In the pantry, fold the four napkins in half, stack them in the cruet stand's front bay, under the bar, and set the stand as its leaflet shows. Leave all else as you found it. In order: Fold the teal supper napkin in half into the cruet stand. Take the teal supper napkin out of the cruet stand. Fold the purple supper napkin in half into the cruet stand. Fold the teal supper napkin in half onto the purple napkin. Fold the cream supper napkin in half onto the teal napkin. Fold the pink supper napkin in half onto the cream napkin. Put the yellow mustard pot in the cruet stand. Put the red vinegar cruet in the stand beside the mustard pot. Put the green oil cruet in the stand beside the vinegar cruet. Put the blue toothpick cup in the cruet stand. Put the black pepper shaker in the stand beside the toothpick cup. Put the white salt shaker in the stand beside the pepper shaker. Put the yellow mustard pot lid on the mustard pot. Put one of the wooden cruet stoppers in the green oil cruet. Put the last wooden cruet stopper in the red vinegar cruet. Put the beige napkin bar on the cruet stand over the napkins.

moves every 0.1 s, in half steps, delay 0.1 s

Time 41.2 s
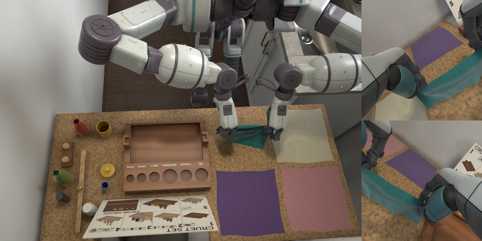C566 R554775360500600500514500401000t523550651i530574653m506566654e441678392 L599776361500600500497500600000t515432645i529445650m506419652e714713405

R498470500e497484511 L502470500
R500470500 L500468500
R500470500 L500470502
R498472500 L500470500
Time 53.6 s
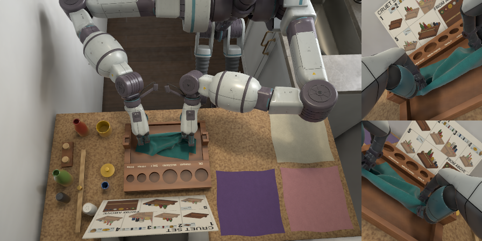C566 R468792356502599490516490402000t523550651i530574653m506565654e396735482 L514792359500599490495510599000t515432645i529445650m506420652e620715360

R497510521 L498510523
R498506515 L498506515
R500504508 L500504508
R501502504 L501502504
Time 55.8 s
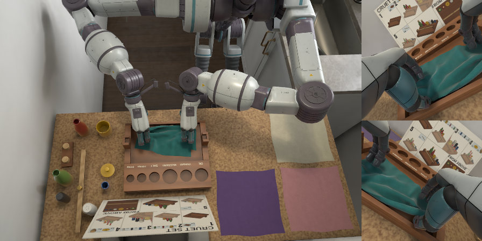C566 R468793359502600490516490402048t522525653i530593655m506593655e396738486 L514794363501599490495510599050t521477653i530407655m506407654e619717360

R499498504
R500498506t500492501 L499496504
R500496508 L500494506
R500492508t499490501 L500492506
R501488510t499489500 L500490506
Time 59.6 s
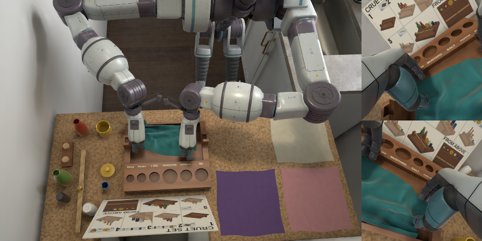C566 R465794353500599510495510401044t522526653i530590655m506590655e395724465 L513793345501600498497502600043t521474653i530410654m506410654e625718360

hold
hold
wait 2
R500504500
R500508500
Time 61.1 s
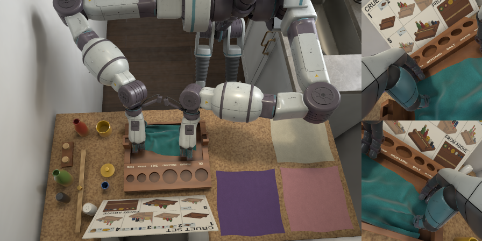C566 R465795353500600510495510401044t522526653i530590655m506590655e395724466 L513793345500600497497503600043t521474653i530410654m506410654e625718360

hold
R500502498
R500502492
R501504487500498500500
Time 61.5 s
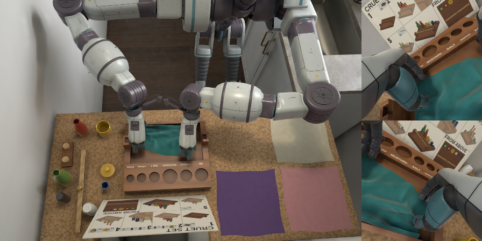C566 R465795352500600510495510401044t522526653i530589654m506590654e395723465 L513793345500600497497503600043t521474653i530410654m506410654e625718360

R502504483500496500500m500501500
R502502483502496500500
R499502482502496500500i500502500
R499504482500496500500i500503500
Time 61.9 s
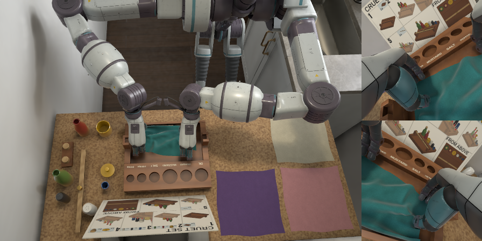C566 R466795349500599510498510401043t522525653i530588654m506590654e396721462 L513793345500600497497503600043t521474653i530410654m506410654e625718360

R501504481500496500500
R501502481500496500500i500503501
R499504480500496500500i500503501
R499504482500496500500i500503501
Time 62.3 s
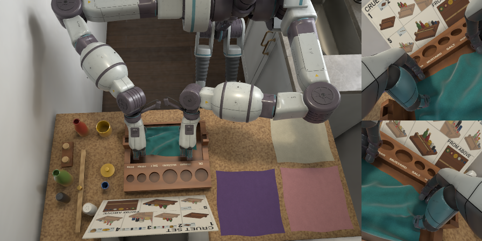C566 R466795345499600510501510400044t522525653i530589654m506590654e396719458 L513793345500600497497503600043t521474653i530410654m506410654e625718360

R500504485
R499504490502498500500
hold
Ri500504501
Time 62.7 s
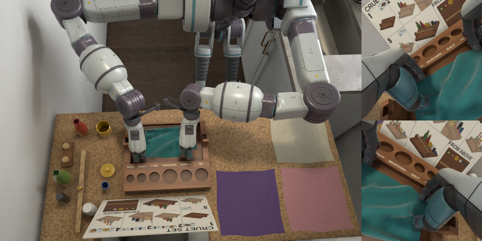C566 R466795343500600510503510401044t522525653i530589655m506591654e396718456 L513793345500600497497503600043t521474653i530410654m506410654e625718360

R500504500500500500500
hold
R500506500498500500500 L500504500
R498506500492500500500 L500512498
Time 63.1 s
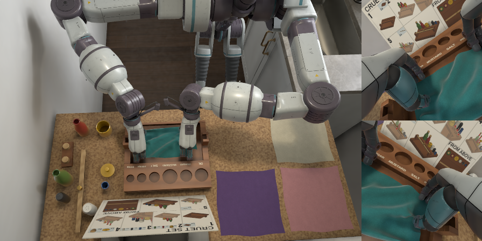C566 R466795343500600509503509400045t522525653i530590655m506591654e396718457 L513793345500600497497503600043t521474653i530410654m506410654e625718360

R499506502490500501500 L500516498
R499506502487500499500 L500514500
R499506502490500501500i501502500 L500510500
L500508500
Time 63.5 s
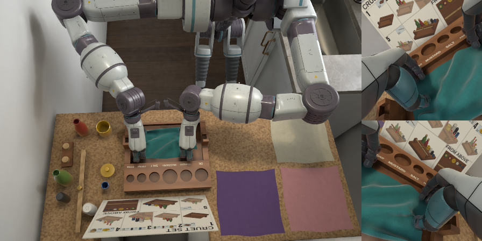C566 R466796343500600500503500400046t522525653i530592655m506591654e396721461 L513796345500600498497502600043t521474653i530410654m506410654e625720360

R500502500 L500506500
Ri500500499 L500506500
R500504498
Ri500499499
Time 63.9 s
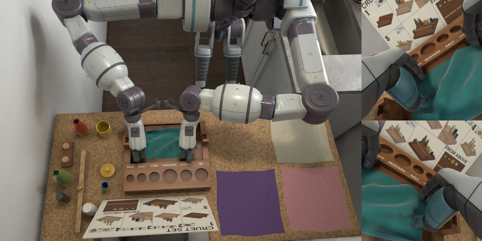C566 R466796343499600500503500400046t521525653i530592654m506590654e396721461 L513797345500600498497502600043t521474653i530410654m506410654e625721360

R500504500t500501500i499500500 L500506498500500500500
R500506500t500504500i499498500m500499500 Lt500501501
Rt500508499i500496500m500498500 L500504500
Rt501508499i500495500m500497500 Lt500501501
hold
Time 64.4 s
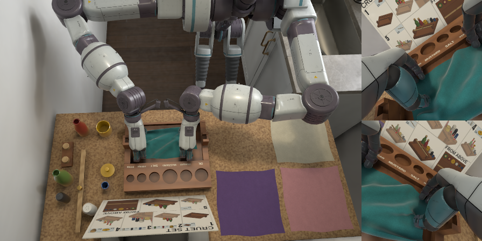C566 R466796343499600500503500400039t521530653i530589654m506589654e396721461 L513796345500600498497502600043t521473653i530410654m506410654e625721360

Rt500502500m500498500 Lt500502500
Lt500502500
Rt500499500m500499500 Lt500503500
hold
Rt500498500i500501500 L500506498500500500500
L500504498504500499500
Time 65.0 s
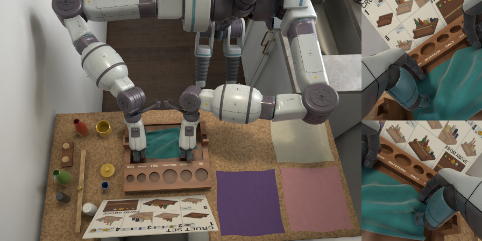C566 R466796343499600500503500400034t522533652i530587654m506587654e396721461 L513796345500600498497502600043t521474653i530410654m506410654e625721360

Rt500498501 L500504500506500500500t501502500
L500504500
Rt500498501 L500504500
Lt500499500
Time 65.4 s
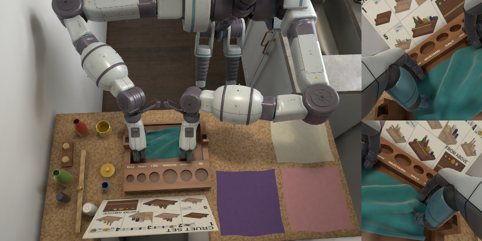C566 R466796343499600500503500400035t522532653i530588654m506587654e396721461 L513797345500600501497499600045t522476653i530410654m506410654e625721360

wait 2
Rt500499500 Lt500499500i500501500m500501500
Rt500504499i500496500m500498500 Lt500495500i500504500m500504500
R498504500t501510498i500493499m500496499 Lt500492500i500508500m500508500
Rt501515497i500489498m500494499 Lt500489500i500511500m500510500
Rt501513497i500491498m500495499 Lt500489500i500511500m500510500
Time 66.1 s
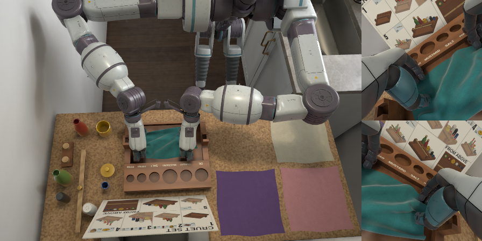C566 R466796343499600500503500400025t522538652i530583654m506584653e396721461 L513797345500600501497499600035t521470653i530415655m506416654e625721360

R500504500t500509498i500493499m500495500 Lt500494499i500503499m500501500
Rt500505499i500495500m500496500 Lt501488497i500507498m500503499
R500504498t500504500i500496500m500496500 Lt502482495i500510497m500506498
Rt500504499i500496499m500496500 L500504498t501485496
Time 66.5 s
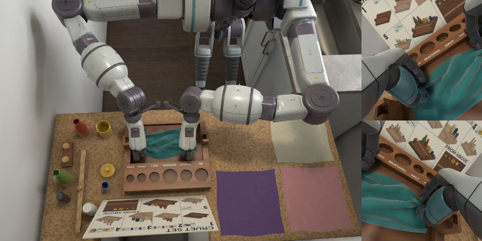C566 R466797343499600500503500400006t523549649i530574652m506578653e396721461 L513797345500600501497499600015t522458652i530424653m506422654e625722360

Rt500505499i500496499m500496500
Rt500505499i500496499m500496500 L500502500t500496499i500503499m500502499
L500504500t500498500i500503500m500501500
Rt500506498i500495499 Lt500500501i500502500
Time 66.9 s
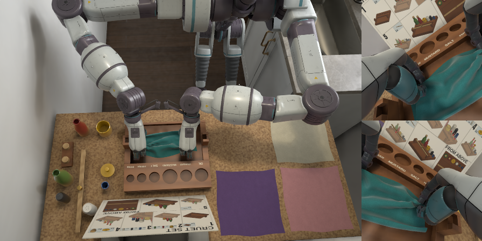C566 R466797343499600500503500400002t523551650i530572652m506574653e396721461 L513797345500600501497499600000t522449650i530430652m506428652e625722360

Rm500497499 L500506500t500502501i500501500m500500501
R500506500t500504499i500496500m500497500 Lt500503501i500499501m500500501
Rt500503500i500497500m500498500 Lt500504501i500498501
Rt499502500i500498500 Lt499505502m500499501
R498504500t499500500i500499500 L498506500t499505502i500497501
Rt499498500i500501500m500499500 Lt499505502
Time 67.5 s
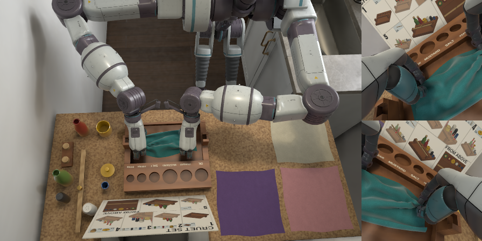C566 R466797343499600500503500400002t523550651i530571653m506573653e396721461 L513797345500600501497499600003t522452651i530429653m506428653e625722360

Rt499497501 L500506500i500497501m500499501
R500506500t499497502i500502501m500500501 L500504500
Rt499496502i500503501 Lt500505501i500498501
Rm500501501
Ri500501501m500500501
hold
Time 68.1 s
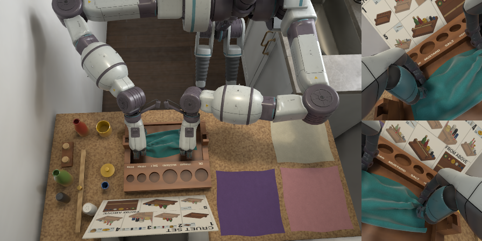C566 R466796343499600500503500400005t522548652i530573654m506572654e396721461 L513797345500600501497499600008t521456652i530428654m506427654e625722360

Lt500501500
R498506500t500502499i500498499m500498499 Lt500497500i500502500m500501500
R498504500t500505499i500496499m500497499 L500504500t501494499i500504499m500502499
L500502500
Lm500502499
Rt500504499 L500502498i500501500
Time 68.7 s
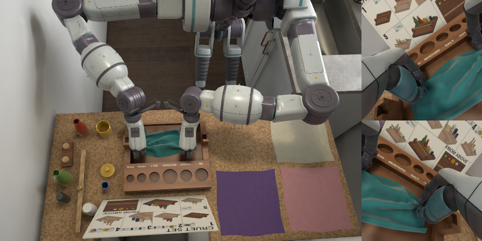C566 R466796343499600500503500400002t522549652i530570654m505571654e396721461 L513797345500600501497499600000t522451651i530431653m506429653e625722360

Ri500498499 Lm500501500
Lt500498500i500501500
Li500501500
Lm500501500
Lt500498499i500502499m500502500
Lt500497499
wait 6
R500500498 L500498500
R500498498 L500494500
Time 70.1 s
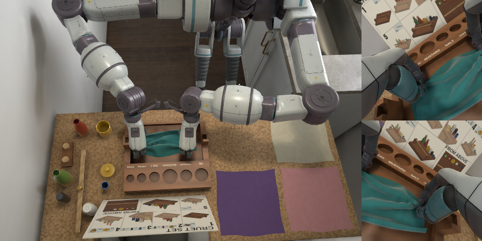C566 R466796343499600500503500400002t522549652i530570653m505571654e396721461 L513797345500600501497499600000t522450652i530431653m506432653e625722360

R500490498 L500488500
R500484500 L500484500
R500476500t500504499 L500476502
R498472500 L500472502
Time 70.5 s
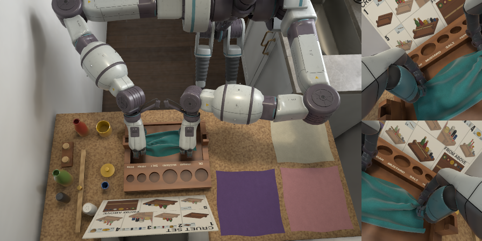C566 R466793343499600500503500400000t522550652i530570653m506570654e396721462 L513794345500600501497499600000t522450651i530431653m506432653e626720360

R498470500500500498500 L500470500
R500472500m500498500 L500470500e498478500
R500470500 L500470502500502498500
R500470500i500497500 L500470502
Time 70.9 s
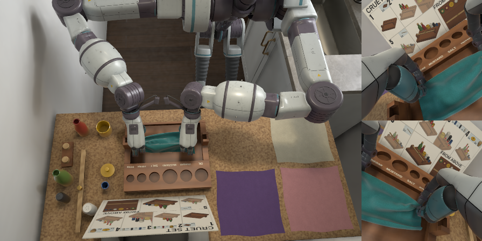C566 R466787343500600500503500400000t522550652i530570653m505570654e395722463 L513787346500600501497499600000t522450651i530431653m506432653e626716360

R500470500t500504499 L500468500
R500470500 L500470500
R500470500i500497499m500498499 L500470502
R500472500t500505499 L502470501498500500500
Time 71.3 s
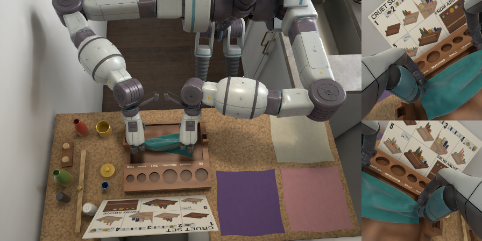C566 R466781343500600500503500400000t522550652i530570654m505569654e395722464 L513781346500600501498499600000t522450651i530431653m506432653e627713361

R500476500i500496499 L502474500e500482502
R500480500 L500480500e502482501
R498488500 L499486502
R498492500t500505498m501498500 L500492502
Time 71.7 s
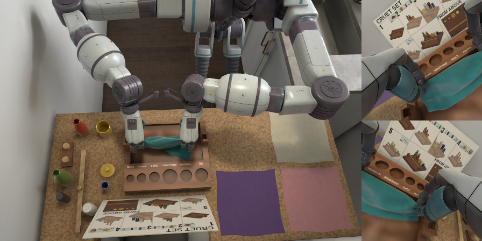C566 R465776343500600500503500400000t522551652i530570654m505568653e395721464 L513776346500600500498500600000t522450651i530431653m506432653e627710361

R500496500 L500496500
hold
hold
hold
hold
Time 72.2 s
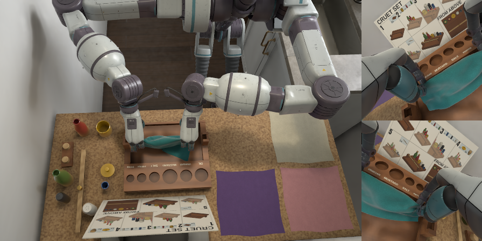C566 R465776343500600500503500400000t522550652i530570654m506567654e395721464 L513776346500600500498500600000t522450651i530431653m506432653e627710361

R500494500 L500494498
R500488498 L499486496
R500476494 L500476494
R502468491 L502468491
R501454489 L503456489
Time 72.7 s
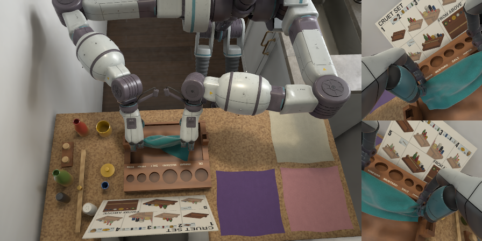C566 R466772343500600500503500400000t522550652i530570654m506567654e395720463 L513772345500600500498500600000t522450651i530431653m506432653e627708361

R501446487 L503446487e507470504
R503442487 L502442485e501464506
R503442487 L502440485e501466506
R501442487 L500440485e501468506
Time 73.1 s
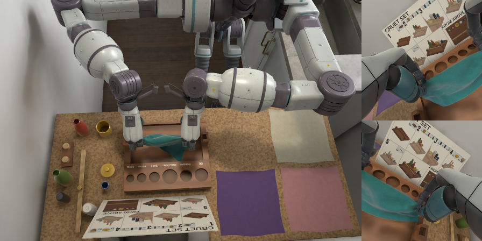C566 R466761340500600500503500400000t522550652i530570654m506567654e396716460 L514761342500600500498500600000t522450651i530431653m506432653e628701362

R500442485 L502440485e501470506
R502442485 L502440483e503470505
R503440487e501480489 L502444485e501470506
R502440485 L502442485e502468508
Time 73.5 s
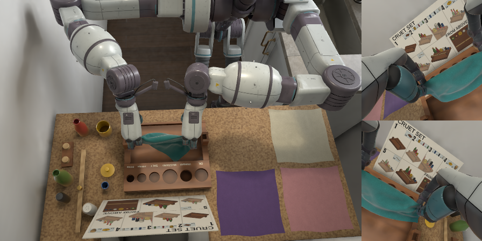C566 R466748337500600500503500400000t522550652i530570654m506567654e397711456 L514748339500600500498500600000t522450651i530431653m506432653e629694364

R501446487e505480480 L501444487
R501448487e506480482 L500444485
R500468492e505486486 L501466489
R500470492 L500472492
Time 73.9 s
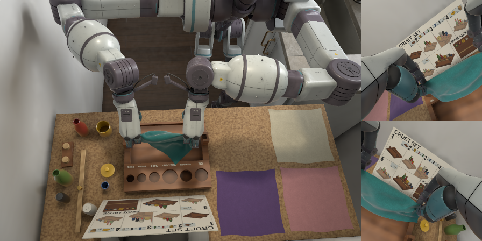C566 R467738335500600500503500400000t522550652i530570654m506567654e398707453 L514737336500600500498500600000t522450651i530431653m506432653e629690365

R501482496 L499482496
R502492500 L500492498
R500498500
hold
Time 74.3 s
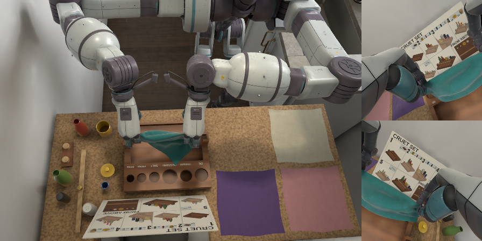C566 R467734334500600500503500400000t522550652i530570654m506567654e398705452 L514734335500600500498500600000t522450651i530431653m506432653e629689365

hold
R500500500
hold
hold
hold
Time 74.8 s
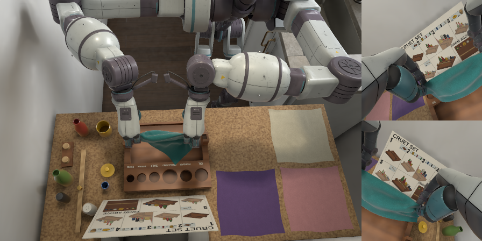C566 R467734334500600500503500400000t522550652i530570654m506567654e398705452 L514734335500600500498500600000t522450651i530431653m506432653e629689365

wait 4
R506500500 L506500500
R512498499 L513500501
R522498498 L523498500
R531496498 L531496498
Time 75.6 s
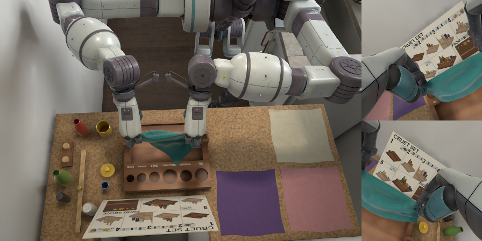C566 R469734334500600500502500400000t522550652i530570654m506567654e399704451 L517734335500600500498500600000t522450651i530431653m506432653e631689365

R543496499 L543496497
R551496499 L551496499e551498508
R556496500 L556498500e554500509
R556496500 L556498500e554504509
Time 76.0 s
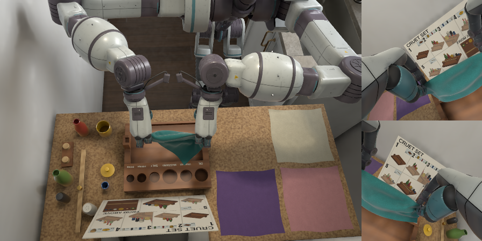C566 R479733334500600500503500400000t522550652i530570654m506567654e401699446 L527733335500600499498501600000t522450651i530431653m506432653e641689367

R554498501 L556500500502498501500e556506510
R553496499 L554496501
R554500501 L554500501
R554498501 L554498501
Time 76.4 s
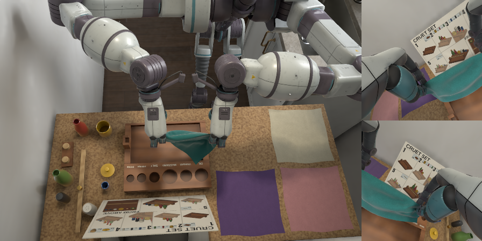C566 R490733334500600500502500400000t522550652i530570654m506567654e404693439 L538733335499600500497500600000t522450651i530431653m506432653e653690369

R554500503 L556500500
R554500503 L556500500e552502518
R554500503e524474463 L554502503e551500522
R554500503e524474465 L554500503
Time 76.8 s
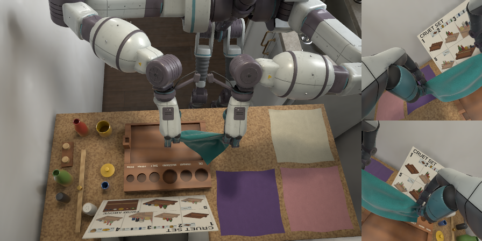C566 R502733334500600500502500400000t522550652i530570654m506567654e409687433 L550733335499600500497500600000t522450651i530431653m506432653e664691372

R554502503e526474465 L554502503
R554502503500500500500e528472464 L554502501
R554502503e530472464 L554502503
R554502503e529474466 L555502505
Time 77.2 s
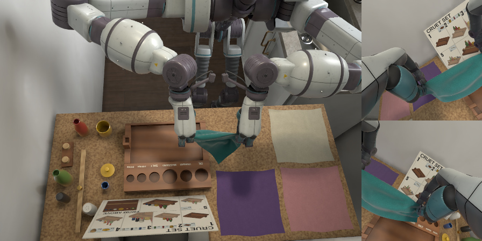C566 R513733335500600500502500400000t522550652i530570654m506567654e414681425 L561733336499600500497500600000t522450651i530431653m506432653e675693377

R555504505e530476465 L555504505
R553504505e531474467 L555504505
R553504505e534476464 L555506505
R553506505 L553506505
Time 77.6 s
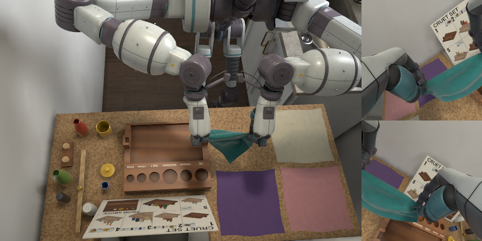C566 R525734336500600500503500400000t522550652i530570654m506567654e421676418 L573734337499600500497500600000t522450651i530431653m506432653e685695383

R553508507 L553506505
R553506507 L553508507
R553508507 L553510507
R551514508e538486463 L551514508
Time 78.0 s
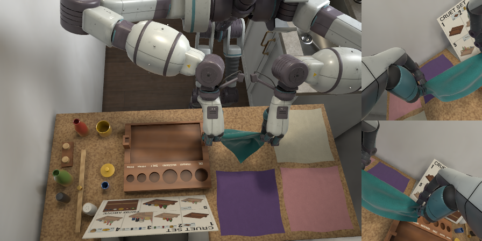C566 R536736337500600499503499400000t522550652i530570654m506567654e428670411 L584736338499600500497500600000t522450651i530431653m506432653e695699389

R544526510 L543524508
R533538508 L535538510e531518525
R525546508 L525548508e528520520
R521548509 L520548507
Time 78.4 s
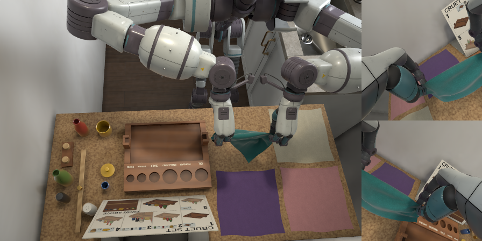C566 R544743339500600499503499400000t522550652i530570654m506567654e434670405 L592743340499600500497500600000t522450651i530431653m506432653e703703395

R519550510 L517550510
R517548510500500500500 L518550512
R514552515 L514552515
R511550518502500500500e511518479 L513550517502500500500
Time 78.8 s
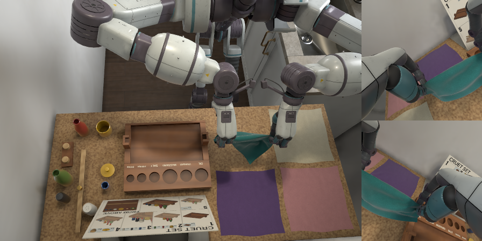C566 R548753341500600500503500400000t522550652i530570654m506567654e437672400 L595754343499600500497500600000t522450651i530431653m506432653e707709398

R507548521504500499500e508518482 L509550520504500499500
R506548525506500500500e508518482 L508548523504500501500
R509548527506500500500e510516481 L509548527504500501500
R511546528506500500500e512516481 L509544529506500500500
